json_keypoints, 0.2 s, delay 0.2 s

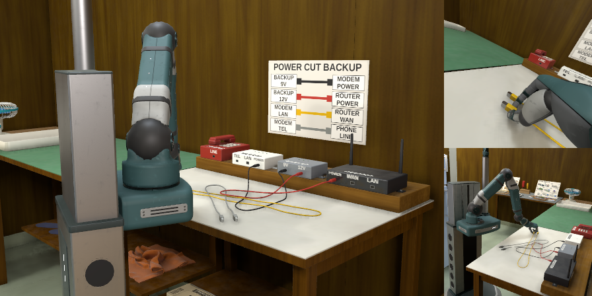R 251 488 17, -15 41 -90, 74 64 17, 2, tips 16 34 124, 16 58 126, 6 43 74. Base. Camera -275 -1181 453, 40 90 -17, 91 -41 -1
{"arm": {"points": [268.5, 438.1, 125.0, 242.6, 480.7, 15.3, 258.7, 494.7, 19.0], "thumb": [16.0, 33.9, 124.4], "index": [15.9, 57.9, 126.0], "middle": [6.0, 43.3, 74.1]}, "base": [0.0, 0.0, 0.000]}

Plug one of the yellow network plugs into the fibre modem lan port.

{"arm": {"points": [268.8, 438.2, 123.8, 243.7, 481.3, 14.2, 258.6, 494.1, 17.6], "thumb": [15.0, 37.5, 123.1], "index": [16.7, 54.1, 123.9], "middle": [6.0, 43.3, 71.1]}, "base": [0.2, 0.0, 0.000]}
